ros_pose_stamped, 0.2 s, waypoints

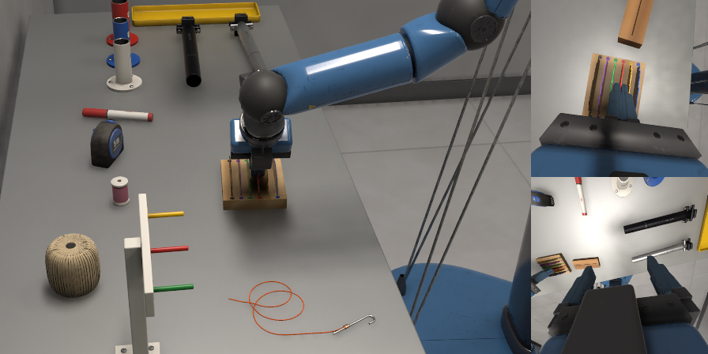R 612 -182 273, 0 0 -100, 0 -100 0, 94. L 518 169 48, 0 -50 -87, -100 -1 0, 0. Camera 603 1409 854, -7 -83 -55, -100 6 2
right_pose: {position: {x: 0.6119, y: -0.1821, z: 0.2729}, orientation: {x: 1.000, y: 0.000, z: 0.000, w: 0.000}}
right_gripper: {position: 0.0940}
left_pose: {position: {x: 0.5178, y: 0.1686, z: 0.0481}, orientation: {x: 0.686, y: -0.679, z: 0.183, w: 0.183}}
left_gripper: {position: 0.0005}

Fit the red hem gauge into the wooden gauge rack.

right_pose: {position: {x: 0.6120, y: -0.1821, z: 0.2729}, orientation: {x: 1.000, y: 0.000, z: 0.000, w: 0.000}}
left_pose: {position: {x: 0.5180, y: 0.1687, z: 0.0448}, orientation: {x: 0.686, y: -0.680, z: 0.183, w: 0.183}}
left_gripper: {position: 0.0000}
